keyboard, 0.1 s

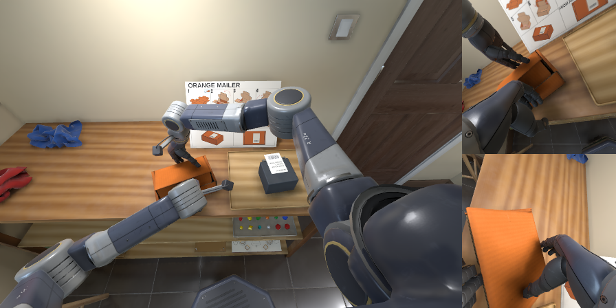R -167 552 435, 40 91 -10, -80 40 46, 93, tips 15 -6 125, 20 105 124, 4 98 126, -12 97 122, -28 96 106. L -114 579 282, 2 100 -8, 34 -8 -94, 32, tips 15 -24 124, 21 -70 125, 4 -72 126, -12 -70 122, -27 -72 109. Base. Head -21 49. Camera 1448, 0 75 66, 100 0 0

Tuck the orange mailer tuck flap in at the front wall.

-
